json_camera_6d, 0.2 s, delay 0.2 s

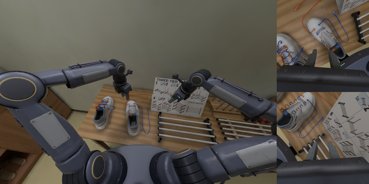R 216 49 599, -29 51 81, 63 -54 56, 31. L -86 31 616, 10 68 72, 76 42 -50, 35. Base. Head 0 49. Camera 1538, 0 -66 -75
{"right": {"position": [0.216, 0.049, 0.599], "rotation": [-0.719, -0.675, 0.168, 0.634, -0.535, 0.558], "gripper": 0.031}, "left": {"position": [-0.086, 0.031, 0.616], "rotation": [0.644, -0.597, 0.477, 0.758, 0.419, -0.500], "gripper": 0.035}, "base": [0.000, 0.000, 0.000], "head": [-0.001, 0.849]}

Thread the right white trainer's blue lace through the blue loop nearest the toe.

{"right": {"position": [0.164, 0.049, 0.651], "rotation": [-0.522, -0.780, 0.345, 0.831, -0.373, 0.412], "gripper": 0.031}, "left": {"position": [-0.109, 0.039, 0.633], "rotation": [0.716, -0.575, 0.396, 0.677, 0.433, -0.595], "gripper": 0.013}, "base": [0.000, 0.000, 0.000], "head": [0.001, 0.849]}
